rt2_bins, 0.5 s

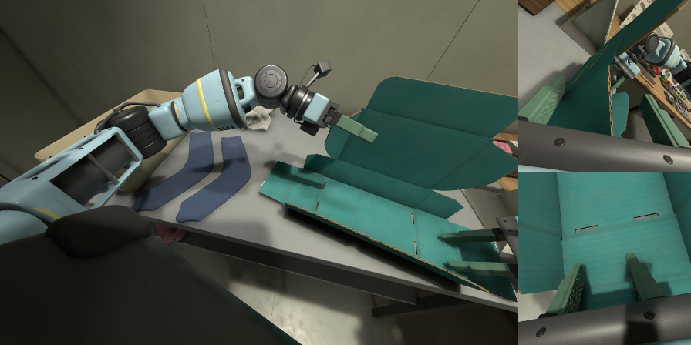R 526 -249 818, -4 62 -78, 100 7 0, 51. L 585 11 981, 10 -95 -30, -82 -25 52, 91. Base. Head 30 47. Camera 216 40 1191, 59 34 -73, 50 -87 0

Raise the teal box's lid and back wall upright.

0 128 128 128 128 128 128 138 158 126 123 126 144 134 45 128 128 128 128 128
